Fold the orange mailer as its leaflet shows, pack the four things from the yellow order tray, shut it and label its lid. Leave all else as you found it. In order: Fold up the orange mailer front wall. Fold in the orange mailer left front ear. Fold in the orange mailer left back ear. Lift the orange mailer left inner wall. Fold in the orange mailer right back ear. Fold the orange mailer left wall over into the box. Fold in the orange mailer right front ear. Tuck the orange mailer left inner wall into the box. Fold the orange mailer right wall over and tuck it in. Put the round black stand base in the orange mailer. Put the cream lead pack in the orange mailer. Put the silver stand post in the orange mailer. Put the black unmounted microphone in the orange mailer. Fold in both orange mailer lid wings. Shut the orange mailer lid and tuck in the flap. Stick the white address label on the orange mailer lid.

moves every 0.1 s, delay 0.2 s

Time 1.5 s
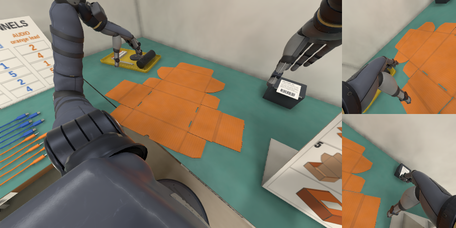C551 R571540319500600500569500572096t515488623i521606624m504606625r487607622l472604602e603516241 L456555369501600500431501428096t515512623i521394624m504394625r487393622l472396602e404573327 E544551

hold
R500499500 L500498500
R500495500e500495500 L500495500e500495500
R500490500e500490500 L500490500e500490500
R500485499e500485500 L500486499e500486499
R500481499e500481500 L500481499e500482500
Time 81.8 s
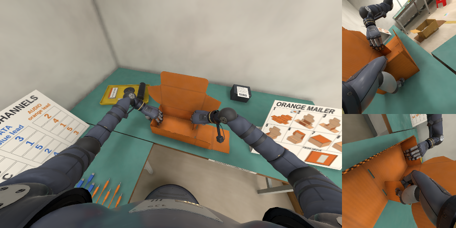C551 R539640347513588546402506516000t519550618i518561625m504556623r488555622l472557609e608603266 L476650353522598498408521532009t518463621i521439624m504438623r487438621l472425608e416607295 E505552

L499535500t500483493
hold
Lt500482493
Lt500481492
hold
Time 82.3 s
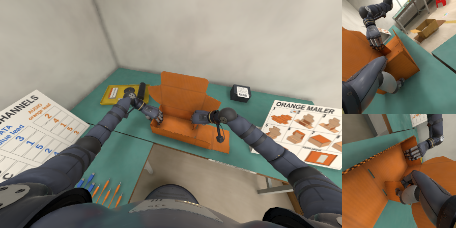C551 R539640347513588546402506516000t519550618i518561625m504556623r488555622l472557609e608603266 L476650354522598499408521532009t518463621i521439624m504438623r487438621l472425609e416607295 E505552

Ll500501500
R499517501 Lt500480491l500501499
Lt500479491
hold
Lt497497501i500500502m500501502r500502501l501502501
L498533500t497505503r500503501
L498532500t497507503i500502501m500502501r500504501
Li500506499m500505500r500505500l501501500
Lt500503500i500507499m500505500r500506500
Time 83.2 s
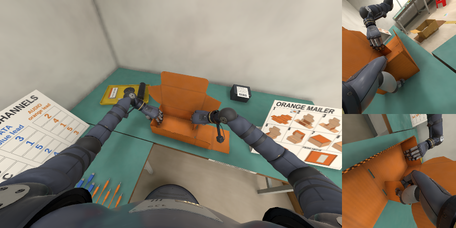C551 R539640347513588546402506516000t519550618i518561625m504556623r488555622l472557609e608603266 L476650354523597498408522532013t515467624i521439626m504439625r487441622l472426609e416607295 E505552

Lt500502500m500505500r500506500
L496531500i500504500m500505500r500501500
Li500499500m500505500
Lt501494499i500502499m500501499r501503499
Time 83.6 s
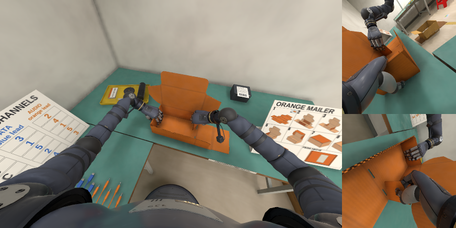C551 R539640347513588546402506516000t519550618i518561625m504556623r488555622l472557609e608603266 L477650354524597498408524532010t515470624i521445625m504445625r487445622l472426609e416607295 E505552

Lt502480494i499509496m501504497r501504498
Lt504469487i499516493m501507495r501505498l500502500
Lt504468485i499517492m501509495r500505498
Lt504468485i499517492l501503500
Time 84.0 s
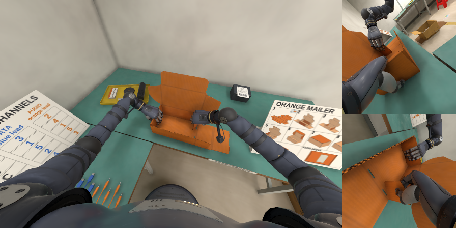C551 R539640347513588546402506516000t519550618i518561625m504556623r488555622l472557609e608603266 L477650354524597498408524532004t516466623i521447624m504446625r488446622l472426609e416607295 E505552

Lm500509496
L496530500495498505500r501506498
L497530500495498506500
L497529500496498507500
L498528500496498508500
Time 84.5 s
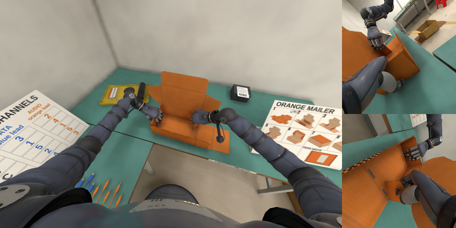C551 R539640347513588546402506516000t519550618i518561625m504556623r488555622l472557609e608603266 L477650354523597498408522533004t516465623i524447625m504446625r487446622l472427609e416607295 E505552

L498527500496498509500
Rt500515492i502483493 L499527500497498510500
R500513500t499511495i502485495m500497499 L499526500497498511500
R500509500t499507497i501489496m500498499 L500525500498498512500
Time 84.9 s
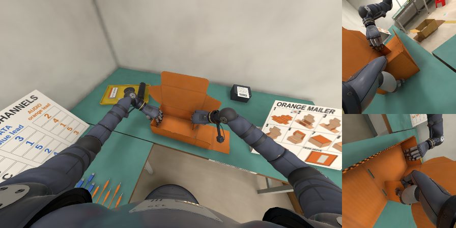C551 R539640347513588546402506516000t519550618i518561625m504555623r488555622l472557609e609603266 L477649354520598499408520533003t516464623i524446625m504445626r487445623l472428609e416607295 E505552

R499506501t499503499i500497499m500499500 L500524500498498513500
R499500501t500500499i499501500m500501500r500501500l500501500 L500524500498498513500t502478491i496515494m501509496r501506498l500501500
R499488501t500499499i500502500m500502500r500502500l500502500 L500524500t501492497i498505498m500503498r500502499
R499474502t500501499i500501500m500500499r500501500l500501500 Lt500499500i501497501m500498501r500498501l500499500
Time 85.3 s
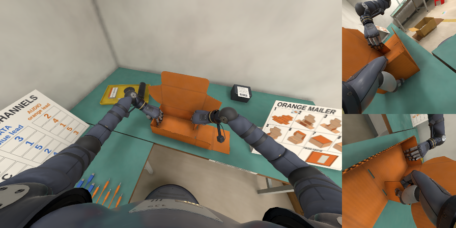C551 R539639346514589544402507516000t519548619i518562625m504556624r488555622l472557609e609602266 L477649353515599499407515532003t516464623i524446625m504445626r487445623l473428609e417606295 E505552

R498467503t499501499i500501500m500501499r500502500l500502500 Lt499501500i502496501m500496501r500496500l500497500
R499467503t499496501i500504500m500504500r500506500l500506500 Lt499501500i501496501m500496501r500496500l501496500
R501477501498505502500t497486503i501504500m500508500r500509500l500508500 Li501496500r500497500l501499500
R503489499496510504500t497484504i502501500m500507501r500508500l500508500 Ll501503500
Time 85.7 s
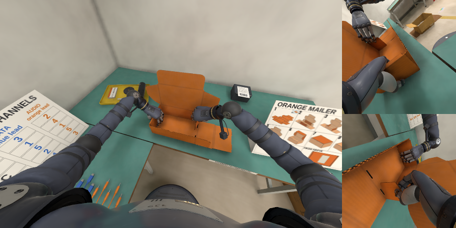C551 R539627345514589544402507516000t519547619i518564625m504558623r488557622l472559609e611598269 L477651353510600500405509531007t517466624i524445625m504444625r487443623l472427609e417606295 E505552

R503496498494513505500t497485504i502502500m500506501r500507500l500507500 Li501496500m500497500l500506500
R503499497494515505500t498489502i502503500m500505501r500505500l500506500 Lt499499499i501497501m500497501l500507500
R503501496494516506500t499492501i501504500m500505501r500504500l500505500 Li501497501l500506500
R504501497494516506500r500503500 Lt498501500i498498500m500499500r500501499l501502500
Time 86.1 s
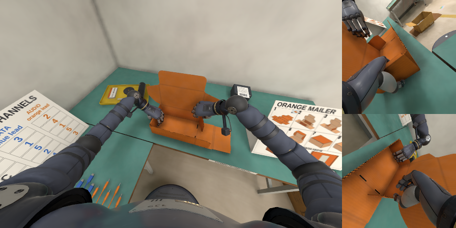C551 R540621343515592536405503531022t516530623i520567625m504566624r488567622l472569609e611598268 L477651353508600501405508531010t517467624i524442625m504442625r487441623l472430609e416606295 E505552

R504501497494516505500t500495500i500503500m500503500r500503500l500503500 Lt499497500i496500500m500501499r500505499l501509500
R503501497494516505500t500495500i500504500m500504500r500504500l500504500 Lt500493499i497503499m500502499l501510500
R503501497494516506500t500496501i500504500r500504500 Lt501489498i498505499m500504499
R504500497494515506500t500495500i500504500m500504500r500504500l500504500 Lm500503499r501503499
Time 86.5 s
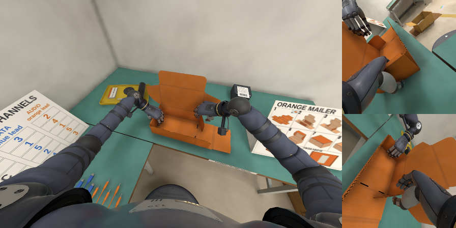C551 R542621340514596524415498553033t515523624i521571625m504571625r488572622l472574609e610600265 L477651353508600501405508531011t515467623i522442625m504442625r487444622l472438609e416606295 E505552

R504501496493515506500t500497500m500503500r500503500 Lt500493498l500502500
R504501496493516505500t500496500i500504500m500504500r500504500l500504500 Lt500496499i500501500
R504501496494516505500 Lt500497499i500499500m500500501r500502499
R504500497494515506500t500496500i500504500m500504500r500504500l501504500 Lt500498500m500499501
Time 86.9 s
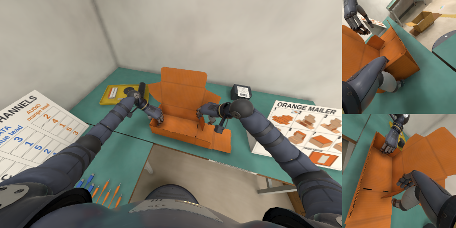C551 R544621337509599513431497572043t515518624i521576625m504576625r488576622l472578609e610602263 L477651353508600501405508531007t515466624i521444624m504444624r488445622l472445609e416606295 E505552

R504500497494515506500t500497500 Lt500499500i500498501
R504501496494516505500t500496500i500503500m500503500r500503500l500503500 Lt500499500
R503503495496517503500m500502500r500502500l500502500 Lt500500499i500498501r500501500
R503504494499517501500t500496500i500503500m500503500r500503500l500503500
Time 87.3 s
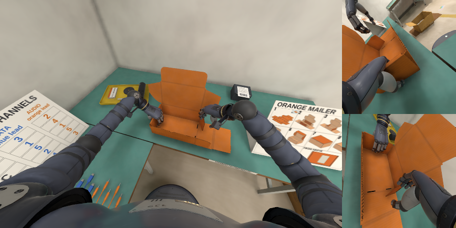C551 R546620333501600503450498587051t515514624i521580625m504580625r488581622l473583609e609604260 L477651353508600501405508531008t515467624i521444624m504444625r487445622l472445609e416606295 E505552

R503504493500518500500i500503500r500503500 Lt500501500i500497501l501500500
R503504493499518499500t500497500i500504500m500503500r500504500l500503500 Lm500499500
R502505493499517499500m500503500 Lr500502499
R502505493500517500500t500497500i500503500m500504500r500503500l500503500 Lt500499500
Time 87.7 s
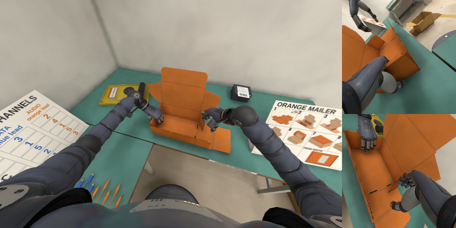C551 R547621329499600501476499597058t515510624i521583625m504583625r488584622l473586609e607607257 L477651353508600501405508531009t515468624i521445624m504444625r487445622l472445609e416606295 E505552

R503504493500518500500l500501500
R503504493499518499500t500497500i500503500m500503500r500503500l500502499
R502505493499518499500t500497500
R502505493499518500500t500497500i500503500m500503500r500503500l500503499
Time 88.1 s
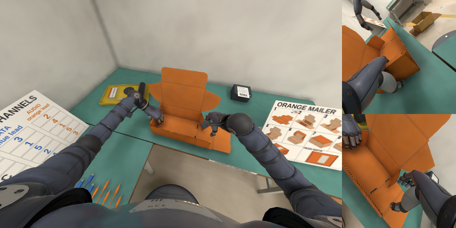C551 R549622325500600501503499600065t515507624i521587625m504587625r488587622l472589609e603612255 L477651353508600501405508531009t515468624i521445624m504443625r487446622l472445609e416606295 E505552

R503504493499517500500t500497500i500503500r500503500l501501500e491507500
R503504493499517499500t500497500i500503500m500503500r500503500l501501500
R503505493499517499500t500497500i500503500m500503500r500503500l500502499
R502507494500517500500t500497500i500503500m500503500r500503500l499504499
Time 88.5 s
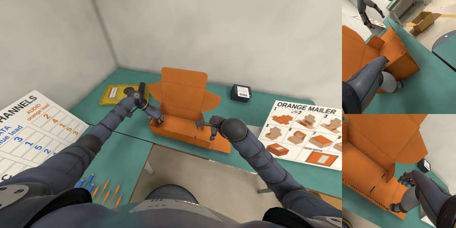C551 R550623321500600501530500596071t515504624i521590625m504590625r487591622l473592608e599615255 L477651353508600501405508531009t515468624i521445624m504443625r487446622l472445609e416606295 E505552

R502517498500512500500t500496500i500503500m500504500r500503500l499504498
R503528502499508499500i500503500r500503500
R504534504499506499500t500496500i500504500m500504500r500504500l500504498
R503532505500505500500t500497500
